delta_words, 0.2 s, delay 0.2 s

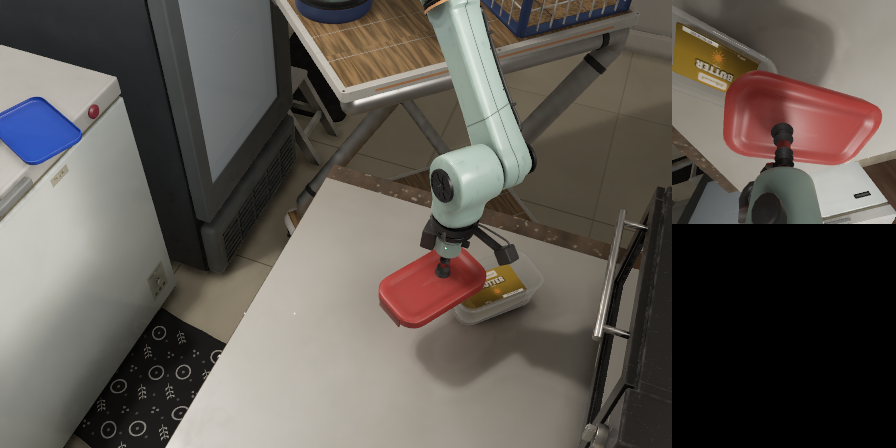R 167 903 680, -5 99 -8, -42 -10 -90, 0. Camera 1021, 0 76 66, 100 0 0

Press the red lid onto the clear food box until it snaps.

R right 90 down 5 away 36 tipaway 1 cw 9
